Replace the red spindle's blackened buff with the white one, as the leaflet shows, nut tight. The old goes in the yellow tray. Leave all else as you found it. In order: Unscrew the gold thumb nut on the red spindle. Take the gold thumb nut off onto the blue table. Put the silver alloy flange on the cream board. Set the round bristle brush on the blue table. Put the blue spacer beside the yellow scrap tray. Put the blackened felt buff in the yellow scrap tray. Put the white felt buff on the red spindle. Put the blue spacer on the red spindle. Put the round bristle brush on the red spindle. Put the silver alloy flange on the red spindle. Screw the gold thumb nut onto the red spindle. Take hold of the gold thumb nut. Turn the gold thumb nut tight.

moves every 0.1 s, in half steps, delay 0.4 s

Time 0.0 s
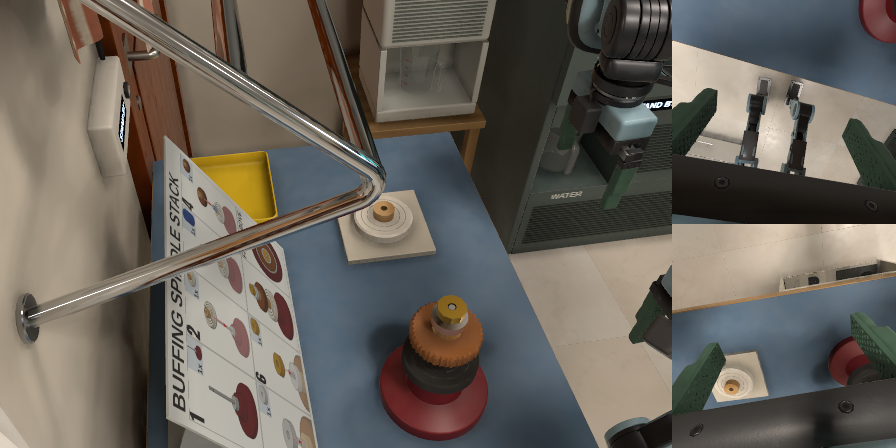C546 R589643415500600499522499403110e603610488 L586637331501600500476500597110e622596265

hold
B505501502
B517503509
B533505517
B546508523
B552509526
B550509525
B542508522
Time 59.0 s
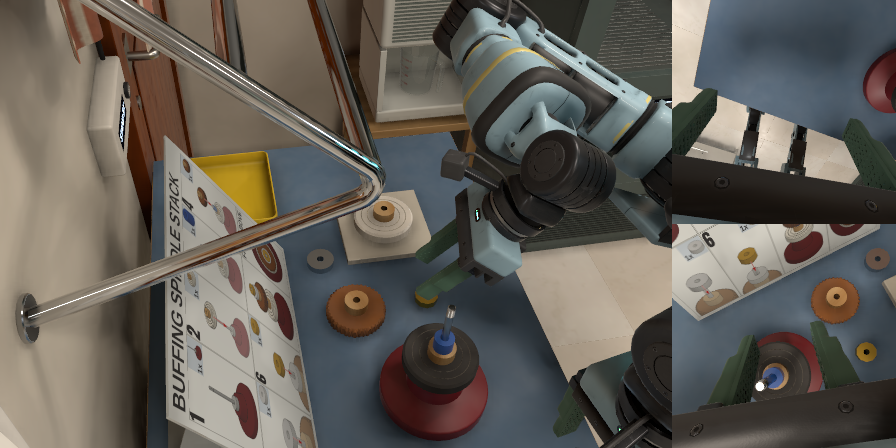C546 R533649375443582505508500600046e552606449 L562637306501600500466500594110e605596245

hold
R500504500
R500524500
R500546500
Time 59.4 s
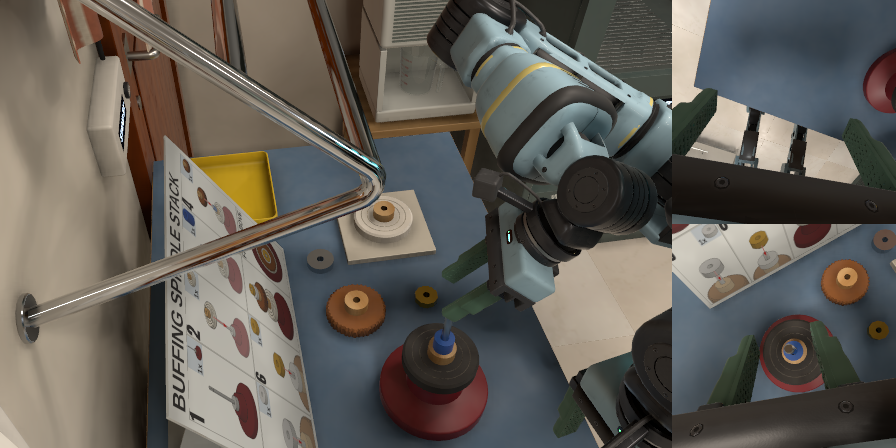C546 R538649368443582507511500599046e549602439 L562637306501600500466500594110e605596245

R500562500
R500568500e485532494
R502566498e487526494
R502560498
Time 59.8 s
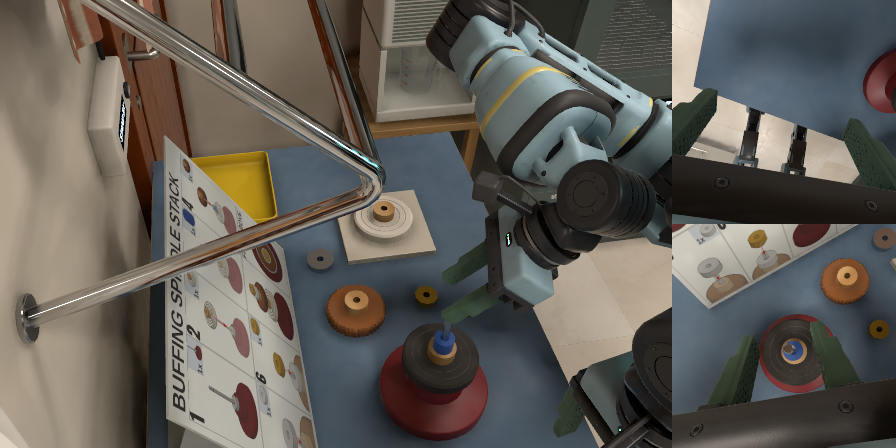C546 R538651368443582507512500599046e548603439 L562637306501600500466500594110e605596245

R500548500
R500534500
R500518500
R500506500
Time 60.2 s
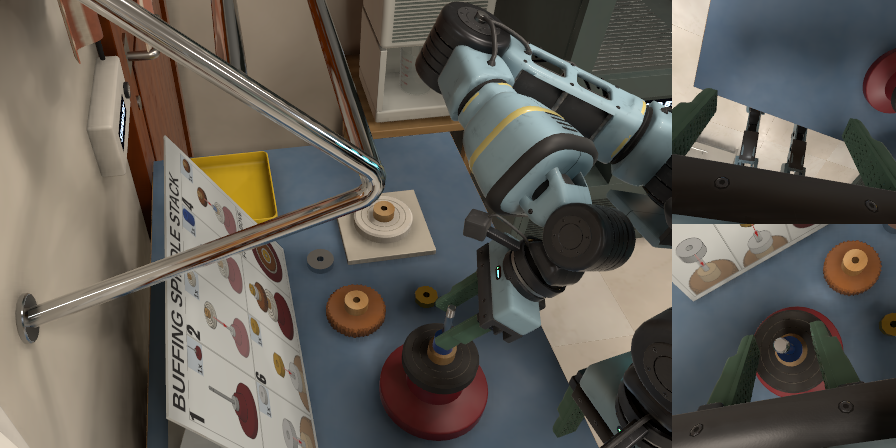C546 R538665368443582507512500599046e545610437 L562638306501600500466500594110e605596245

hold
R502500500498500498460
R500500500498500500460
R500500500500500500461
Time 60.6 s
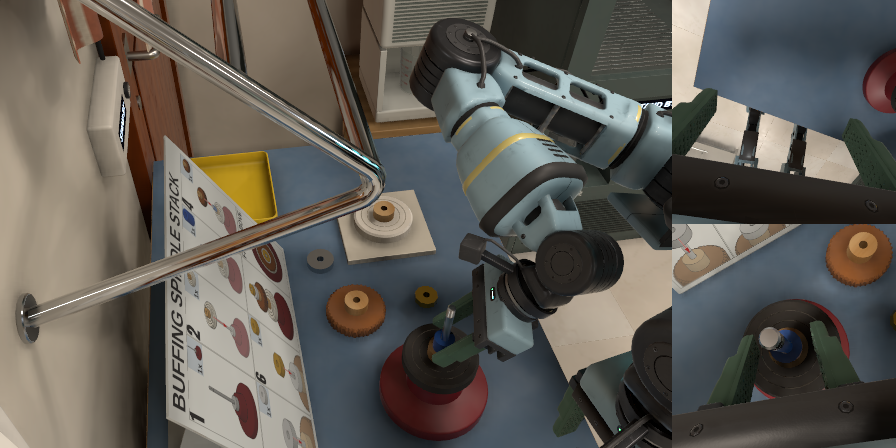C546 R538673368443582507512500599046e543614436 L562637307501600500466500594110e605596245

R500500500
hold
hold
R500468500
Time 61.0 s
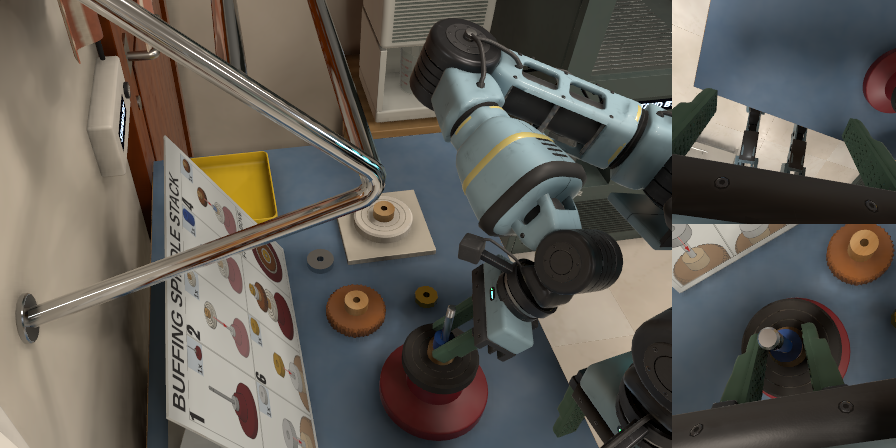C546 R539673368443582507512500599025e543614436 L562637307501600500466500594110e605596245

R500436500e515462510
R500418500e519454512
R500416500e519458510
R498424500e517464508
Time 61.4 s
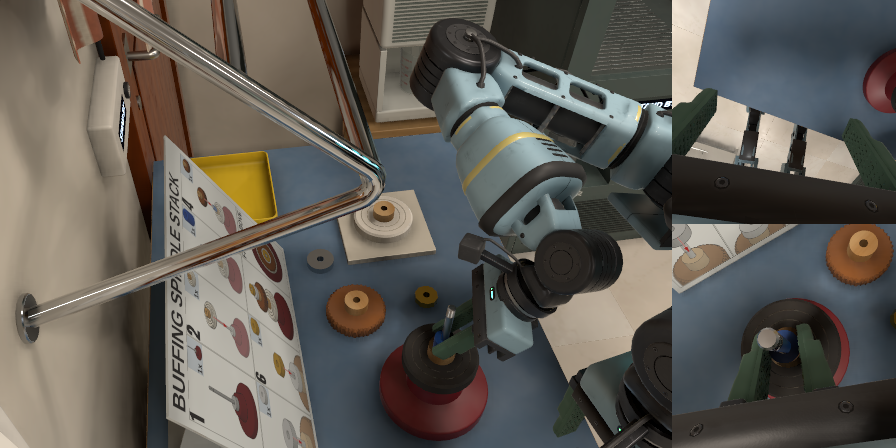C546 R539673368443582507512500599023e543614436 L562637307501600500466500594110e605596245

R498438500e515470506
R500464500
hold
hold
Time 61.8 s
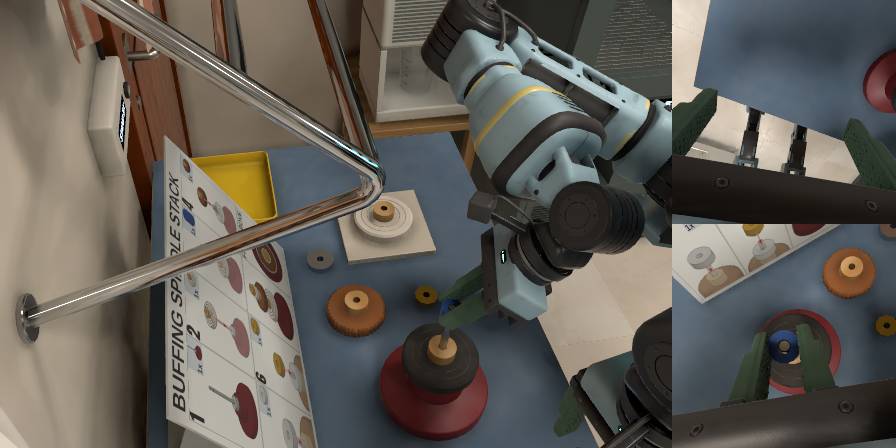C546 R539657368443582507512500599023e547606439 L562637307501600500466500594110e605596245

hold
hold
R485500526
R469502557
R459508578
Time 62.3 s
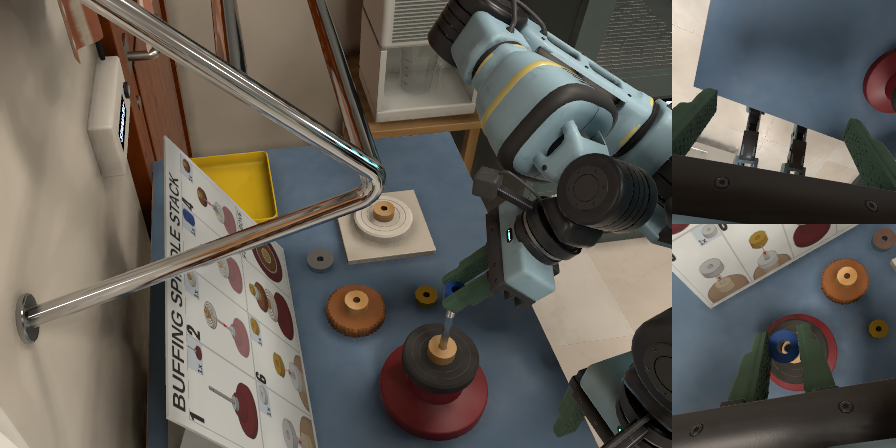C546 R538649368443582507512500599023e549602440 L562637307501600500466500594110e605596245

R454516585
R454524585e548550592
R454534583e551550580
R456540581e554552573
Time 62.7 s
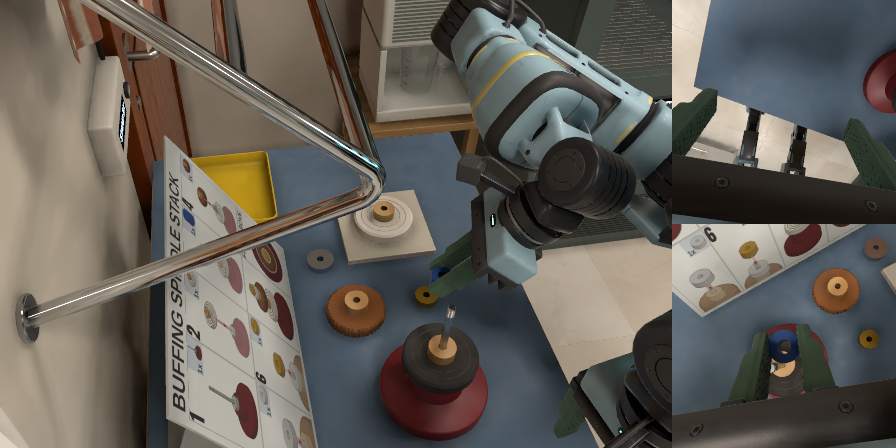C546 R534649376443582507512500599023e551605447 L562637306501600500466500594110e605596245

R456544581
R456544579
R456544579
R456544579
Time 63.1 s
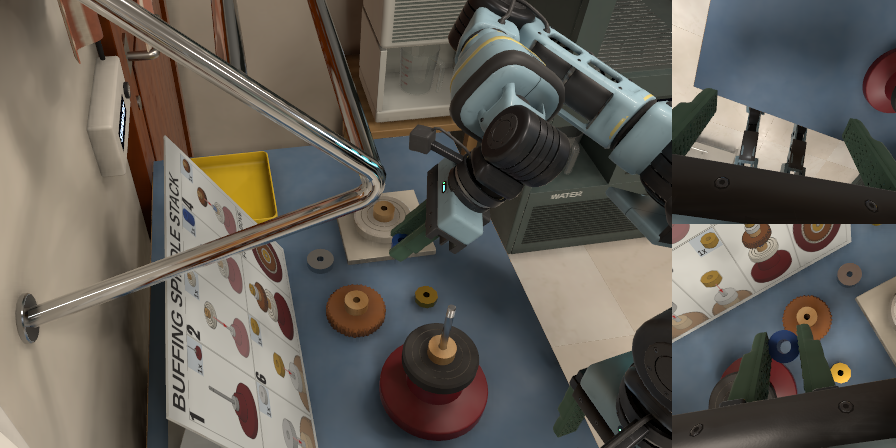C546 R523655394443582507512500599023e561616466 L562637306500600500466500594110e605596245

R456544579500500500500
R456544579
R456544579
R456544579
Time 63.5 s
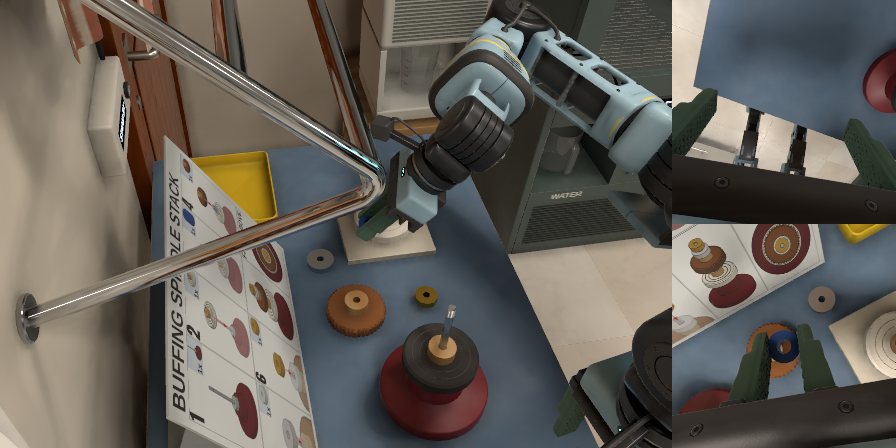C546 R513665412443582506512500599023e573627479 L562637307500600500466500594110e605596245

R456544579
R459546578
R461550574
R467562561
